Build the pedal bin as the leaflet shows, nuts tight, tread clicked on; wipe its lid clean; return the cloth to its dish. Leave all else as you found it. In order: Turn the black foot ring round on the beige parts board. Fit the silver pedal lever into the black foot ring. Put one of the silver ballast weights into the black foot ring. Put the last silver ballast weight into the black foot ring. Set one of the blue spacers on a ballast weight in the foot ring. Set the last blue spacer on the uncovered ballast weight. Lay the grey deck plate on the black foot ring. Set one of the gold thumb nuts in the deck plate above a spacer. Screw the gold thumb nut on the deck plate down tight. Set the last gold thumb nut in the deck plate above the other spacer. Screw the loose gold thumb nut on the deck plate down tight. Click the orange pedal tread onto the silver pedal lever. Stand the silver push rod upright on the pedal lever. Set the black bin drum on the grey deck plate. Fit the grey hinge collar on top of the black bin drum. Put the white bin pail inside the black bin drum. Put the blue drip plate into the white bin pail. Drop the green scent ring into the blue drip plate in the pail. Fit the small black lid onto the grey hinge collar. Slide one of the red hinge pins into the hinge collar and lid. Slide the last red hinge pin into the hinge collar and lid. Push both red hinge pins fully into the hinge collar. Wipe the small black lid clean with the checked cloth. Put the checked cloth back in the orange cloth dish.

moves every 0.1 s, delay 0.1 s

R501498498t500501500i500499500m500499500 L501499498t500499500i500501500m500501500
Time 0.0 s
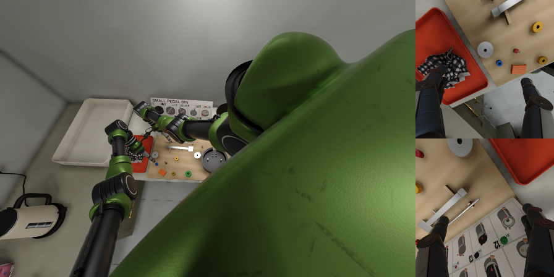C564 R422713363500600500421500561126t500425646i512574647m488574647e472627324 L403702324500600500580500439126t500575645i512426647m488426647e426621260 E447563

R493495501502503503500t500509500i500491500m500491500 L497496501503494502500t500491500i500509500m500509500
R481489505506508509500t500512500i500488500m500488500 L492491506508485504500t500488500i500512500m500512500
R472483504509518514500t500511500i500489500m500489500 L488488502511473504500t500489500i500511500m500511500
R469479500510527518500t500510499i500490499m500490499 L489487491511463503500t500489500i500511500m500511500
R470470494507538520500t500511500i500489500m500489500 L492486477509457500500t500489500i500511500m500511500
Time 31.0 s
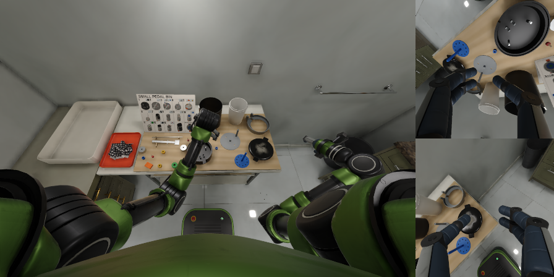C558 R625644330525579556576520438050t500466646i512533647m488533647e565655250 L505656353535592516422519560027t500523645i512478647m488479647e462650272 E500558

L499491499
hold
hold
hold
hold
R498502499e500503500 L499502499e500503500
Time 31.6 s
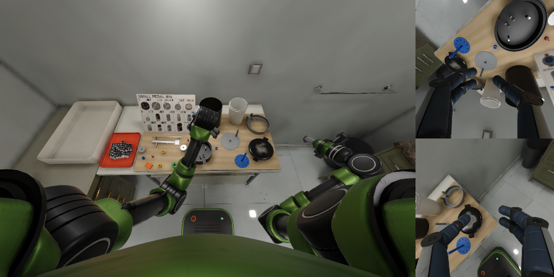C558 R625644330525579556576520438050t500466646i512533647m488533647e565655250 L505652353536591519423518561027t500523645i512478647m488479647e462649273 E500558

R498508499e500508500 L499508499e500508500
R499515499e500516500 L499515499e500516500
R499522499e500522500 L499523499e500522500
R499529499e498526499 L499529499e499527499
R499532499e497528498 L499532499e499529498
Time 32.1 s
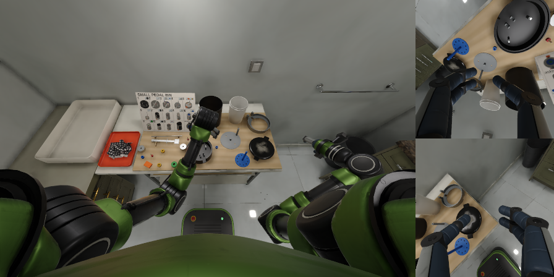C558 R625645330525579556576520438050t500466646i512533647m488533647e565654250 L505652354536591519423518561027t500523645i512478647m488479647e462648273 E500558

R499531499e498529499 L499531499e499529498
R499529498e499529500 L498530498e499529499
R499528498e500529500 L498529498e500529500
R499528499e500529500 L499529499e500529500
R499528499e500529500 L499528499e500529500
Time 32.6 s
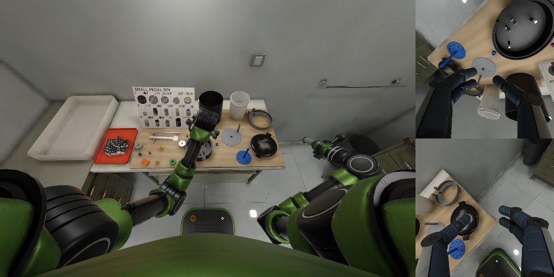C558 R625646330525579556576520438050t500466646i512533647m488533647e564654250 L505654353536591519423518561027t500523645i512478647m488479647e462649272 E500558

R499528499e500529500 L499529499e500529500
R499527499e501529501 L499527499e501529501
R499528499e500529500 L499528499e500529500
R499527499e500529500 L499528499e500528501
R499527499e501528500 L499527499e500528501
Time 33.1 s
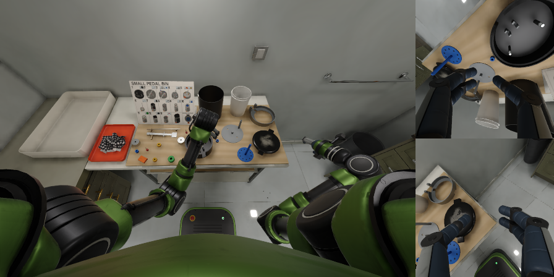C558 R625646330525579556576520438050t500466646i512533647m488533647e564654250 L505654353536591519423518561027t500523645i512478647m488479647e462649272 E500558

R499527499e501528501 L499527499e500528501
R499527499e501528501 L499527499e500528501
R499527499e501528501 L499527499e500528501
R499525499e501528501 L499526499e501528501
R499521499e504528502 L499522499e502527503
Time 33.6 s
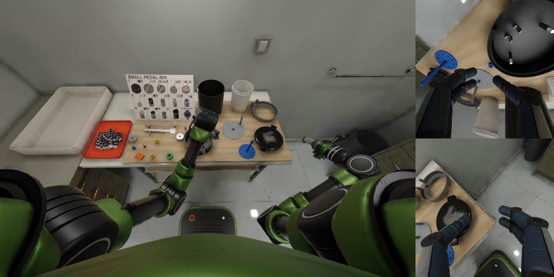C558 R625646330525579556576520438050t500466646i512533647m488533647e564654250 L505654353536591519423518561027t500523645i512478647m488479647e462649272 E500558

R499515499e504522503 L499516499e502521503
hold
L499503499
hold
hold
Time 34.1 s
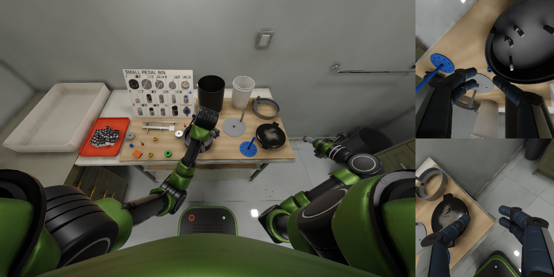C558 R625644330525579556575520438050t500466646i512533647m488533647e566655250 L505652353536591519423518561027t500523645i512478647m488479647e463649273 E500558

L498498505502495497500
L498496513503489492500
L497493523505481487500
L496491531506474482500
L493488536508469478500
L490487538508466477500
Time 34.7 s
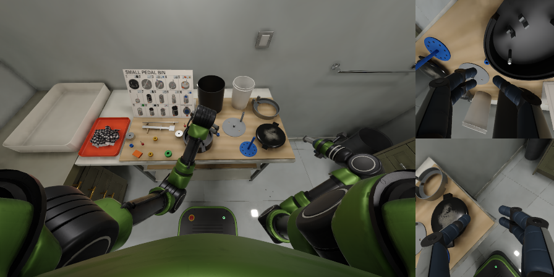C558 R625645330525579556576520438050t500466646i512533647m488533647e565655250 L505650360542586529416524549027t500523645i512478647m488479647e462649274 E500558

L485486539509465476500
L482485539509465476500
L478484539509465476500
L474484538509465476500
L471484537508465476500
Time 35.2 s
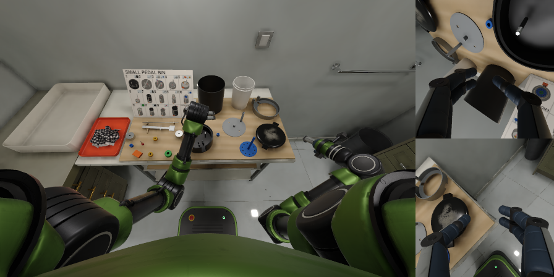C558 R625645330525579556576520438050t500466646i512533647m488533647e565655250 L500644376546567559413549513027t500523645i512478647m488479647e460648276 E500558

L467484535508464476500
L464484532508464475500
L461486530508464476500
L458487527508464476500
L456488524508465476500
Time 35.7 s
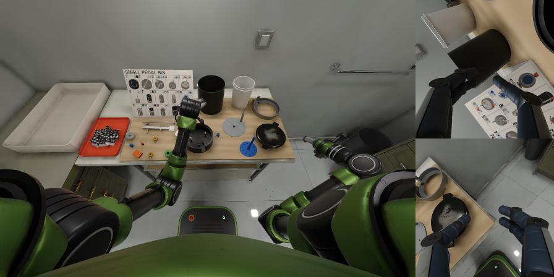C558 R625645330525579556576520438050t500466646i512533647m488533647e565655250 L487638390530546584436574482027t500523645i512478647m488479647e458648279 E500558

L453490521508464476500
L451491518508464476500
L451493515508464476500
L450495512508464476500
L450497508508465476500
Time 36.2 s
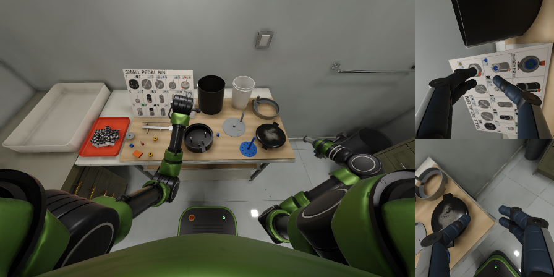C558 R625645330525579556576520438050t500466646i512533647m488533647e566655250 L469634399498532595475592469027t500523645i512478647m488479647e455647282 E500558

L449499505508465476500
L449501502507465476500
L450503499507464476500
L451505496507464476500
L453507494507464476500
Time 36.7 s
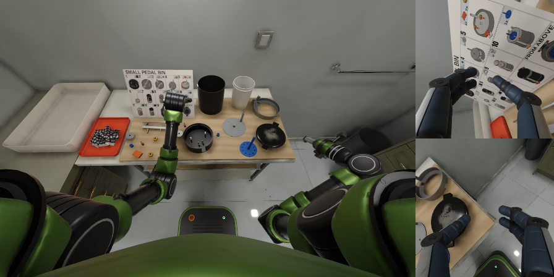C558 R625645330525579556576520438050t500466646i512533647m488533647e566655250 L448634402463529588520595477027t500523645i512478647m488479647e452646284 E500558

L455509491507464476500
L457510489507464476500
L460512487507465475500
L462514485507465475500
L465515484507465475500
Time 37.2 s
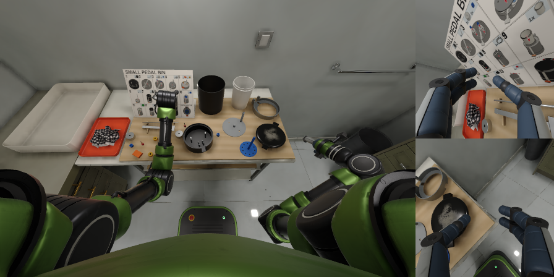C558 R625645330525579556576520438050t500466646i512533647m488533647e566655250 L430637398436538566554584505027t500523645i512478647m488479647e449645286 E500558

L468516483507464476500
L472516482506464476500
L475517482506465475500
L478518482506465475500
L481518483507465475500
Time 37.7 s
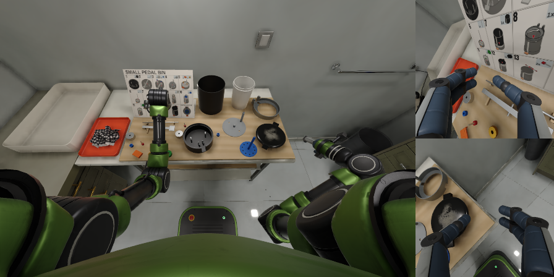C558 R625645330525579556576520438050t500466646i512533647m488533647e566655250 L418644392426557537568561541027t500523645i512478647m488479647e446644288 E500558

L485518483507465475500
L488517484506465475500
L491517485506465475500
L494516487506465475500
L496514489506465475500
